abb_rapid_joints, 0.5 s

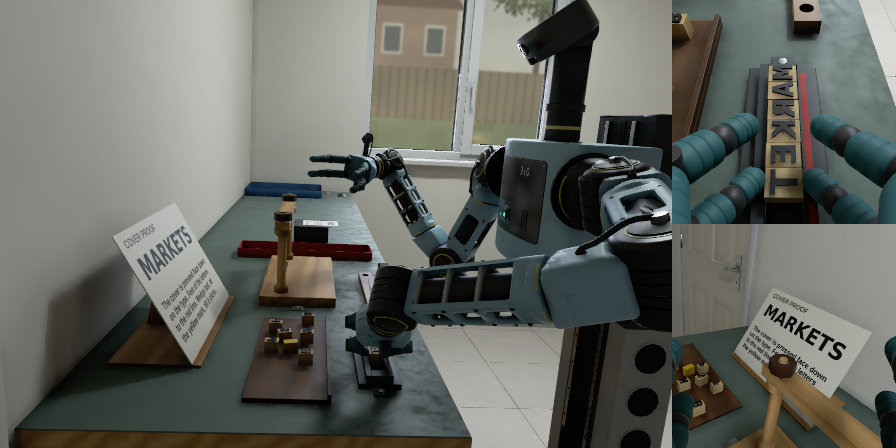R joints 10 18 38 126 -89 86 -136, 453 -279 283, 67 74 -7, 74 -65 19, 112, tips 19 -66 131, 19 66 131, -19 66 131, -19 -66 131. L joints 76 75 -99 118 -50 44 -166, 385 133 50, -1 -79 -61, -100 1 0, 28, tips 19 22 131, 19 -22 131, -19 -19 131, -19 19 131. Torso joints 648. Base. Camera 496 932 403, -4 -98 -19, -100 3 5
T_ROB_R: MoveAbsJ [9.6,17.9,38.3,126.4,-88.7,86.3,-135.6], vmax, fine, tool0;
T_ROB_R: g_MoveTo 111.7;
T_ROB_R: Set_thumb [18.6,-65.8,131.2];
T_ROB_R: Set_index [18.6,65.7,131.2];
T_ROB_R: Set_middle [-18.6,65.7,131.2];
T_ROB_R: Set_ring [-18.6,-65.7,131.2];
T_ROB_L: MoveAbsJ [75.8,74.7,-99.1,117.7,-50.3,43.8,-166.4], vmax, fine, tool0;
T_ROB_L: g_MoveTo 28.3;
T_ROB_L: Set_thumb [18.6,22.5,131.0];
T_ROB_L: Set_index [18.6,-22.1,131.0];
T_ROB_L: Set_middle [-18.6,-19.3,130.8];
T_ROB_L: Set_ring [-18.6,19.2,130.6];
Set_torso [647.7];
Set_base [0.0,0.0,0.0];

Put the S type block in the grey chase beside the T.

T_ROB_L: MoveAbsJ [75.7,74.7,-99.2,117.8,-50.4,43.5,-166.4], vmax, fine, tool0;
T_ROB_L: g_MoveTo 36.6;
T_ROB_L: Set_thumb [18.6,26.5,130.9];
T_ROB_L: Set_index [18.6,-26.4,130.9];
T_ROB_L: Set_middle [-18.6,-25.6,130.4];
T_ROB_L: Set_ring [-18.6,26.5,130.9];
Set_base [-0.1,-0.1,0.0];
